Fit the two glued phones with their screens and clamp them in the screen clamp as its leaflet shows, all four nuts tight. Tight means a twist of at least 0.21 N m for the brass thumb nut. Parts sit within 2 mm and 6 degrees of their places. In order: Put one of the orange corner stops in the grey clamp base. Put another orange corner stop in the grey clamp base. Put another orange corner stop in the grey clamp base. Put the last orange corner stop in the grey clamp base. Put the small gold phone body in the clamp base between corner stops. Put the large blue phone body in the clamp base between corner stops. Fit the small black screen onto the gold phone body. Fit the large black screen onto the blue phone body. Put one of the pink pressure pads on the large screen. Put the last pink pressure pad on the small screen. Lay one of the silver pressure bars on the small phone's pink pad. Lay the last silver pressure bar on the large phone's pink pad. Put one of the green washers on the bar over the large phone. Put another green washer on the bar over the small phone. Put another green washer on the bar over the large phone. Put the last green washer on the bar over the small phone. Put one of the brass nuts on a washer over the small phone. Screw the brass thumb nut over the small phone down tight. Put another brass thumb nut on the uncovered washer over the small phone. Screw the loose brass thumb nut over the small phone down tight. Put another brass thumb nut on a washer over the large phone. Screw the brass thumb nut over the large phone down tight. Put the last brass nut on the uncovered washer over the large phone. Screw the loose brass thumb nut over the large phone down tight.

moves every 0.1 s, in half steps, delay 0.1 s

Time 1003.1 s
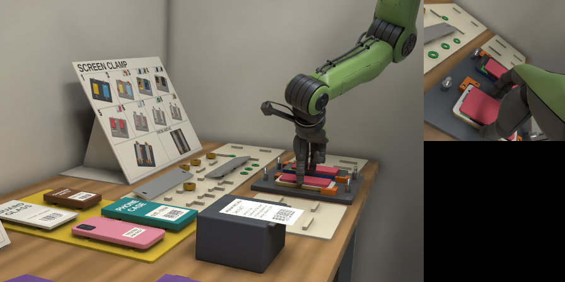C511 R556578541501600503537497593059t515509625i524584625m507584625r490541566e600502554

R498466500502496500500i500499500m500499500
R494436498502490500500t500505500i500497500m499497500r500500499
R474442495496478500500t500502500r500499500
R454472492490468500500t500502500i500499500
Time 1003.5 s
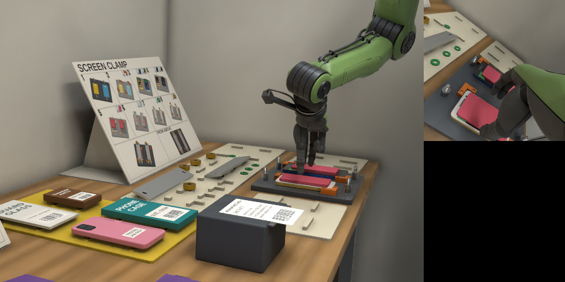C511 R555570540501600503533497595056t515511625i524582625m506582625r490541566e601500557

R438490489488462499500t500506499i500496500m500496499r500500498
R435498487488462499500t500501500i500499500m500499500r500501500
R435500487490462502500r500500501
R436500489490460502500
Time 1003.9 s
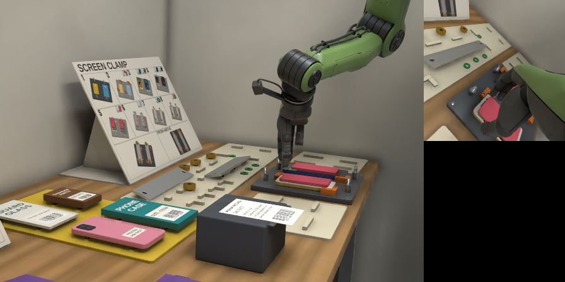C511 R543569538501600495507505600050t515515624i524579625m506580625r490540565e595499560

R436500489492460502500i500501500
R434500489494460502500
R432500491494460502500
R430500491496460504500
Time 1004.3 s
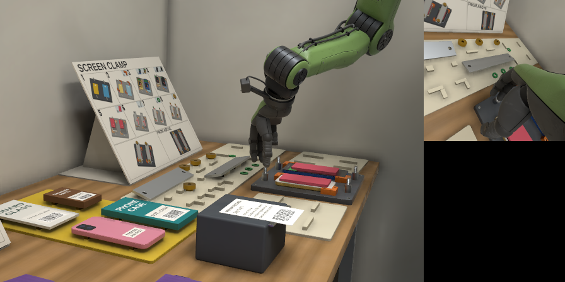C511 R530569535503599490479510597052t515513625i524580625m506580625r490540566e589498561

R428498493496460504500
R430498493498460504500
R428498495500460504500
R426500494502460504500
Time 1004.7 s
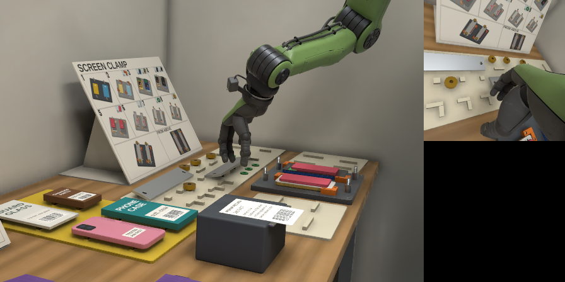C511 R515569533504599489452511587052t515513625i524580625m506580625r490540566e582497561

R424498496502460506500
R426498496504460506500
R426498500506460506500
R426498500506460506500
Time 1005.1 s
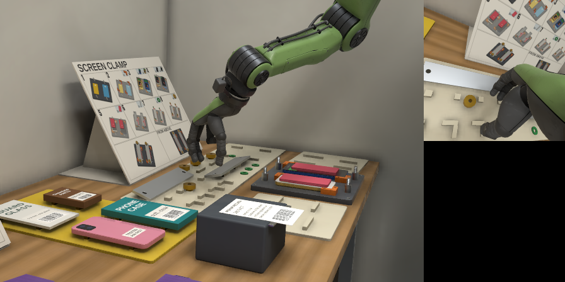C511 R500569533503600493429507570052t515513625i524580625m506580625r490540566e575496560

R428496503508460508500
R430496505508462508500
R438500505508466506500
R448508505508472506500
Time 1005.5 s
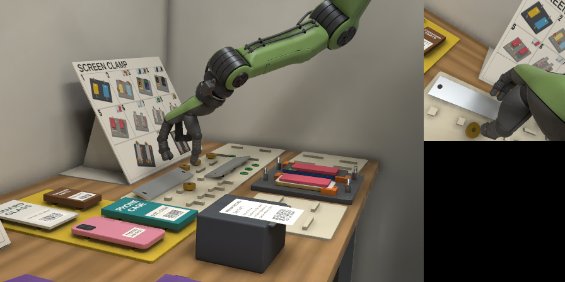C511 R485569533500600498412501548052t515513625i524580625m506580625r490540566e569495558

R464522504504480504500
R480532503500488500500
R494526502
hold
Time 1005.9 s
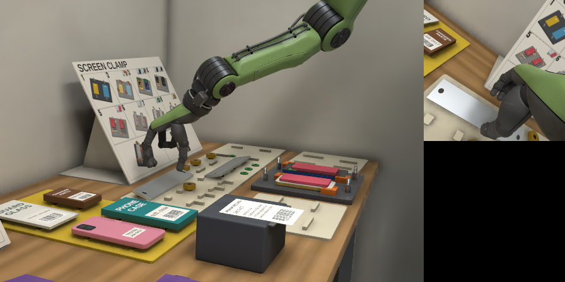C511 R479574534499600501407499536052t515513625i524580625m506580625r490540566e565496554

hold
hold
hold
R500516502498500500500
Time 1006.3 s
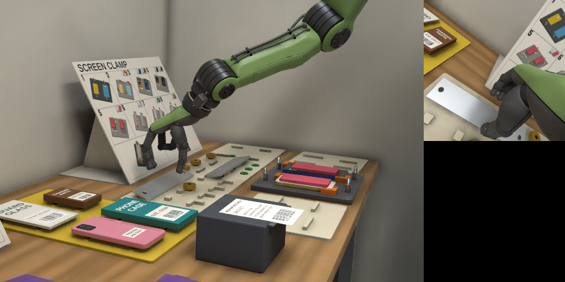C511 R479574534499600500407498536052t515513625i524580625m506580625r490540566e565496553

R498532502494498502500
R498536500494498502500
R500528500
R500522502496500500500
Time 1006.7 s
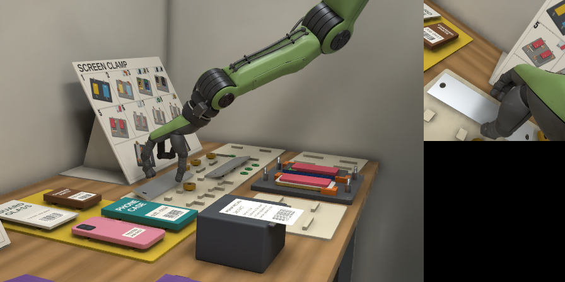C511 R478580534498600497406499535052t515513625i524580625m506580625r490540566e564498551

R500516502
R496510502
R490504504
R488500505502500500500m501501500
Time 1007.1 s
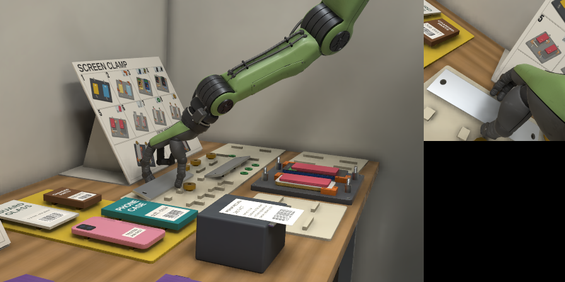C511 R478583534498600496407499535052t515513625i524580625m506579625r490540566e563498549

R488500505m501503501
R490500504m501502500
Rt500503499m500501500
R504498500
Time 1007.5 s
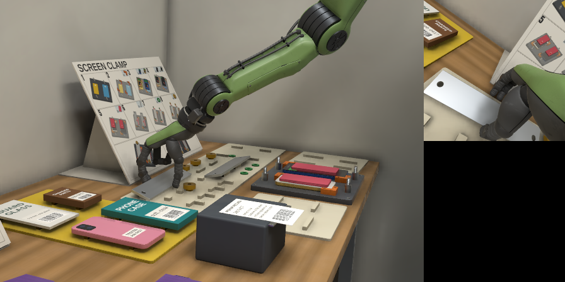C511 R476583535498600497407499536056t515510625i524580625m507581625r490540566e562498547

R510496498t500505499
R508496498t500504500
hold
Rt500500501
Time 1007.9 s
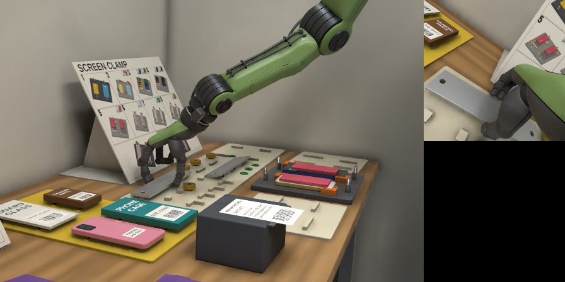C511 R477582535498600497406499535051t515514624i524580625m507581625r490540566e563498549

Rt500498500
hold
Rt500499500
hold
R500498498500498500500
R500498498502496500500
R502498498502496500500
R502500498500496500500
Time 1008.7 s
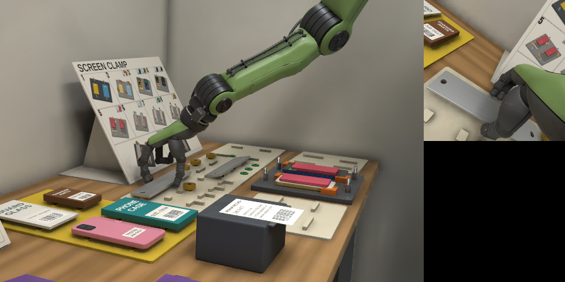C511 R477582535498600497406499534053t515513624i524580625m507581625r490540566e563498549

hold
hold
hold
Rt500505500i500495500m500495500
hold
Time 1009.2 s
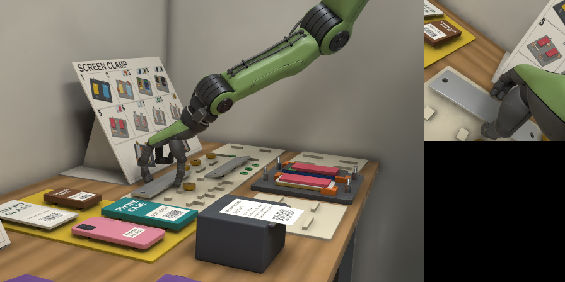C511 R477582534498600497405499533053t515513624i524580625m507581625r490540566e563498549

Rt500505500i500495500m500495500
R500500500t500504500i500495500m500495500
Rt500499500i500495500m500495500
Ri500495500m500495500
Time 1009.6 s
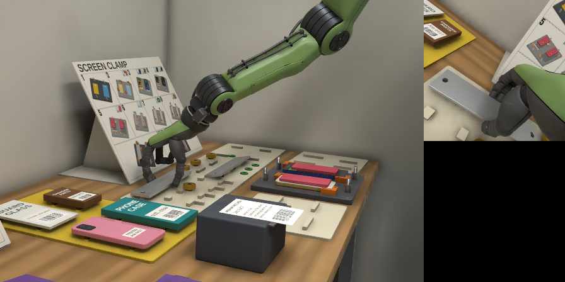C511 R477582534498600497406499533042t515517625i524574626m506574625r490540566e563498549

Rt500501500i500499500m500499500
Rt501511499i499497499m500498499r500501498
Rt501519497i499494499m500495498r500500497
Rt502523495i499491498m499492497
Ri499490498m499491497r500500497
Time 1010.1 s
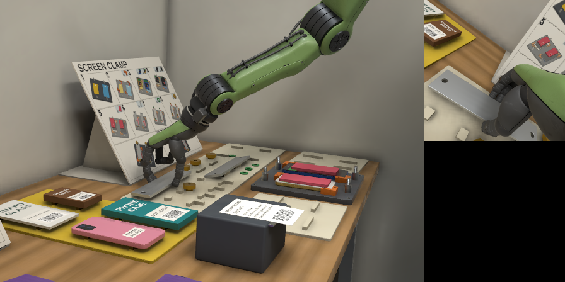C511 R477582534498600497406499533040t515518625i523573625m507573625r490540565e563498549

Rt501521495i499488497m499489497r500500497
Rr500500497
Rr500500497
Rm500490497r500501497
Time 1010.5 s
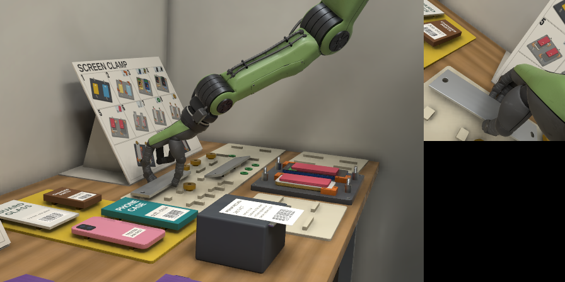C511 R477582534498600497405499533038t515519624i524572625m506572625r490540561e563498549

R500492500500500500500
R500480500502500502500i499489498r500501497
R500462500
R500442498504498504500
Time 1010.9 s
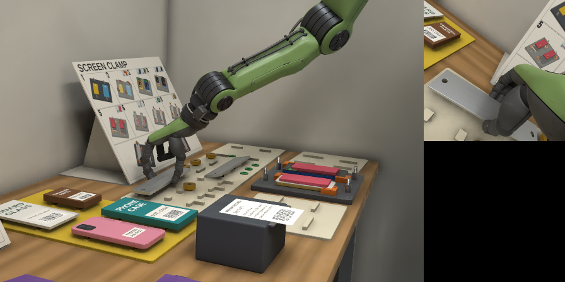C511 R477580534497600498405498533038t515519624i524572625m506572625r490541557e563498550

R514438495502504504500r500501499
R542452492498518498500
R567474491492528494500
R572490492490534492500
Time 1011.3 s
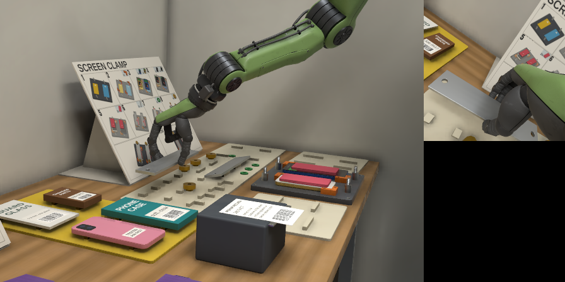C511 R482569534497600498408498540038t515519624i524572625m506572625r490542556e567495558

R572498493492536492500
R570502493492538490500
R568502495494538492500
R566502497494538492500
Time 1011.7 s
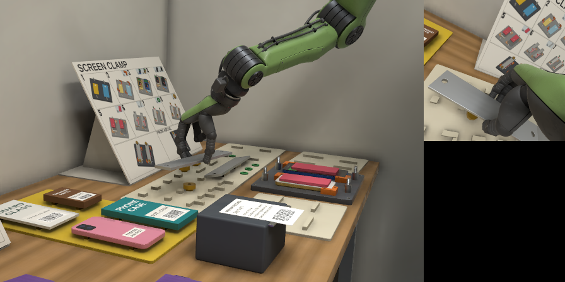C511 R497568533501600493422505562038t515519624i524572625m506572625r490542556e573495562

R562500499496538494500
R562502499496538494500
R560502499498538494500
R558500501500538494500
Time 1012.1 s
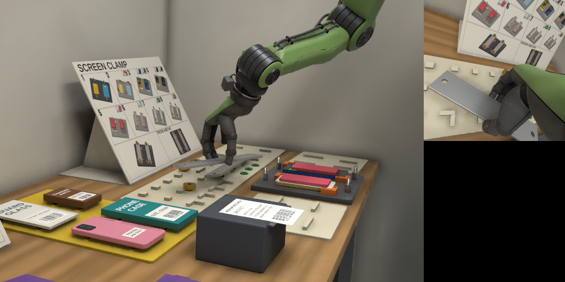C511 R510569533503599489441511580038t515519624i524572625m506572625r490542556e579496562

R558500503500538496500
R558500505500540496500
R560500505502540496500
R562500505504538496500
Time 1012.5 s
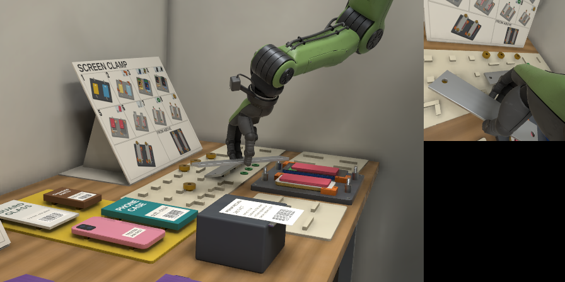C511 R521569534502599489466511593038t515519624i524572625m506572625r490542556e584497561

R562498507504538498500
R562500507504538498500
R564500509506538498500
R566500509508538498500
